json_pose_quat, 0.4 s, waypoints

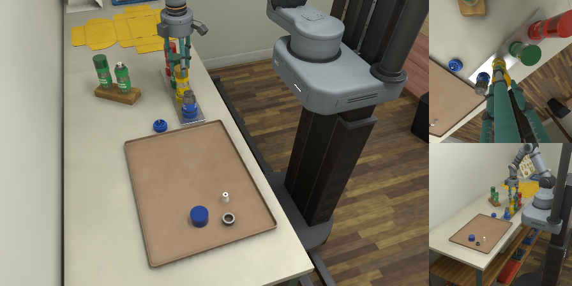R 401 -244 140, 1 -1 -100, 1 -100 1, 47. Base. Camera 588 718 766, -21 -67 -71, -95 31 0
{"arm": {"position": [0.401, -0.244, 0.140], "rotation": [0.005, 1.000, 0.004, 0.003], "gripper": 0.047}, "base": [0.000, 0.000, 0.000]}

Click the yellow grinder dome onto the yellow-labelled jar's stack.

{"arm": {"position": [0.401, -0.243, 0.135], "rotation": [0.003, 1.000, 0.004, 0.000], "gripper": 0.037}}
